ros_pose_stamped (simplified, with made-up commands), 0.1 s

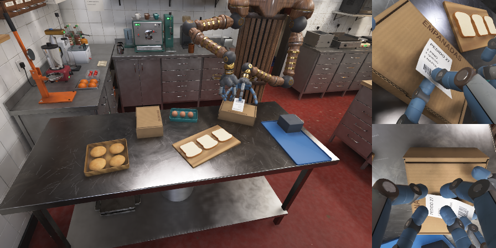R 638 -272 1039, 2 13 -99, -55 83 10, 34, tips 0 -27 179, 27 0 178, 0 27 179, -27 0 179. L 578 -174 1001, 80 -16 -57, 56 -12 82, 0, tips 0 8 179, 115 0 177, 0 -8 178, -115 0 177. Base. Camera 1935 -450 1723, -80 -7 -59, -12 99 4
right_pose: {position: {x: 0.6376, y: -0.2720, z: 1.0389}, orientation: {x: -0.288, y: 0.955, z: 0.061, w: 0.030}}
right_gripper: {position: 0.0339}
right_thumb: {thumb_x: 0.0000, thumb_y: -0.0267, thumb_z: 0.1790}
right_index: {index_x: 0.0267, index_y: -0.0004, index_z: 0.1783}
right_middle: {middle_x: 0.0004, middle_y: 0.0268, middle_z: 0.1788}
right_ring: {ring_x: -0.0266, ring_y: 0.0001, ring_z: 0.1788}
left_pose: {position: {x: 0.5779, y: -0.1744, z: 1.0006}, orientation: {x: 0.687, y: 0.562, z: 0.295, w: 0.355}}
left_gripper: {position: 0.0000}
left_thumb: {thumb_x: 0.0000, thumb_y: 0.0077, thumb_z: 0.1785}
left_index: {index_x: 0.1154, index_y: -0.0001, index_z: 0.1771}
left_middle: {middle_x: 0.0002, middle_y: -0.0080, middle_z: 0.1784}
left_ring: {ring_x: -0.1154, ring_y: 0.0000, ring_z: 0.1775}
base: {forward: 0.0000, left: 0.0000, turn_left: 0.000}

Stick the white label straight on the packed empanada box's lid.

right_pose: {position: {x: 0.6449, y: -0.2301, z: 1.0192}, orientation: {x: -0.289, y: 0.957, z: 0.034, w: 0.017}}
right_gripper: {position: 0.0344}
right_thumb: {thumb_x: 0.0000, thumb_y: -0.0266, thumb_z: 0.1784}
right_index: {index_x: 0.0263, index_y: -0.0004, index_z: 0.1783}
right_middle: {middle_x: 0.0004, middle_y: 0.0269, middle_z: 0.1785}
right_ring: {ring_x: -0.0272, ring_y: 0.0001, ring_z: 0.1784}
left_pose: {position: {x: 0.5764, y: -0.1750, z: 0.9932}, orientation: {x: 0.687, y: 0.561, z: 0.295, w: 0.355}}
left_thumb: {thumb_x: 0.0000, thumb_y: 0.0013, thumb_z: 0.1748}
left_index: {index_x: 0.1151, index_y: -0.0001, index_z: 0.1772}
left_middle: {middle_x: 0.0001, middle_y: -0.0003, middle_z: 0.1737}
base: {forward: 0.0000, left: -0.0002, turn_left: 0.000}
